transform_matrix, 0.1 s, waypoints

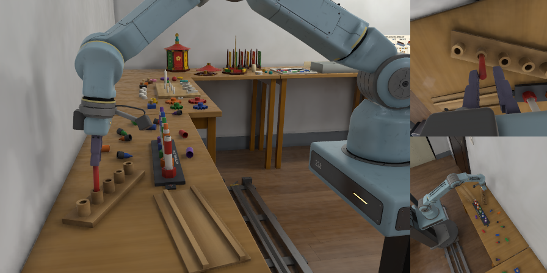R 699 24 106, 13 9 -99, 2 -100 -9, 21. Base. Camera 589 703 361, -15 -94 -30, -99 16 0
matrix: 0.991 0.021 0.132 0.699 0.009 -0.996 0.088 0.024 0.134 -0.086 -0.987 0.106; gripper: 0.021
base: 0.000 0.000 0.000

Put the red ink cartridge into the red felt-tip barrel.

matrix: 0.991 0.020 0.132 0.699 0.009 -0.996 0.087 0.024 0.133 -0.085 -0.987 0.107; gripper: 0.000
